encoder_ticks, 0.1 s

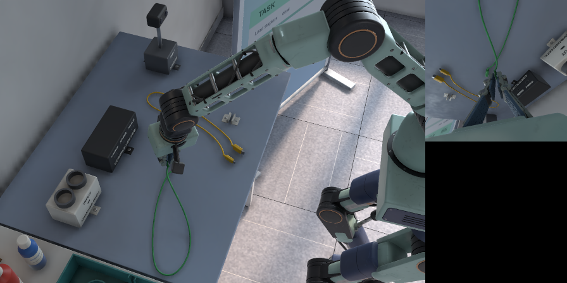R joints -23 41 -3 88 -21 45 84, 614 144 102, 24 -21 -95, 75 67 4, 7. Torso joints 332. Base. Camera 316 782 1077, 17 -59 -79, -96 -28 0
1782,2512,2015,3045,1810,2561,3003,7,332,0,0,2048

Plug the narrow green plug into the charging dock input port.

1872,2450,2083,3160,1827,2354,2891,0,332,0,0,2048
